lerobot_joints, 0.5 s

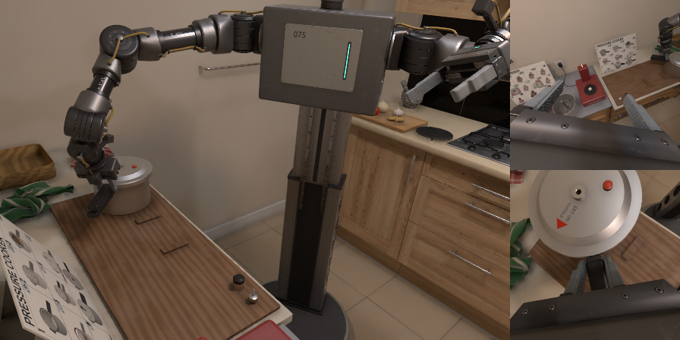R joints 87 42 -136 66 -74 19 92, 427 -545 992, -45 -16 -88, -33 94 0, 32. L joints 81 68 -42 125 -66 7 -93, 521 280 1421, 59 -62 -51, -80 -52 -30, 110. Torso joints 943. Base. Camera 1240 214 1584, -84 -30 -45, -35 93 5
{"right_j1.pos": 87.2, "right_j2.pos": 42.1, "right_j3.pos": -135.5, "right_j4.pos": 65.6, "right_j5.pos": -73.9, "right_j6.pos": 19.3, "right_j7.pos": 92.5, "right_grip.pos": 29, "left_j1.pos": 81.0, "left_j2.pos": 68.1, "left_j3.pos": -41.6, "left_j4.pos": 125.1, "left_j5.pos": -66.4, "left_j6.pos": 7.0, "left_j7.pos": -92.9, "left_grip.pos": 100, "t1.pos": 943.4, "forward.pos": 0.0, "left.pos": 0.0, "turn_left.pos": 0.0}

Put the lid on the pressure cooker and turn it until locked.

{"right_j1.pos": 86.7, "right_j2.pos": 42.2, "right_j3.pos": -135.5, "right_j4.pos": 63.2, "right_j5.pos": -74.3, "right_j6.pos": 21.0, "right_j7.pos": 92.4, "right_grip.pos": 26, "left_j1.pos": 80.9, "left_j2.pos": 68.3, "left_j3.pos": -41.6, "left_j4.pos": 125.3, "left_j5.pos": -66.3, "left_j6.pos": 7.1, "left_j7.pos": -92.8, "left_grip.pos": 100, "t1.pos": 943.5, "forward.pos": 0.0, "left.pos": 0.0, "turn_left.pos": 0.0}
